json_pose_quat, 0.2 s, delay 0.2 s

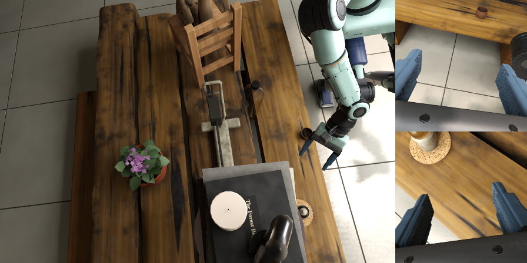R 423 -354 121, 46 -42 -78, -68 -73 0, 75. L 356 70 162, 5 -91 -42, -100 -5 0, 94. Camera 651 -656 1100, -36 -8 -93, 10 99 -12
{"right": {"position": [0.423, -0.354, 0.121], "rotation": [0.120, 0.879, -0.345, 0.306], "gripper": 0.075}, "left": {"position": [0.356, 0.070, 0.162], "rotation": [0.372, 0.609, -0.581, 0.392], "gripper": 0.094}}

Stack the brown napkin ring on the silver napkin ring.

{"right": {"position": [0.319, -0.326, 0.083], "rotation": [0.123, 0.876, -0.352, 0.306]}}
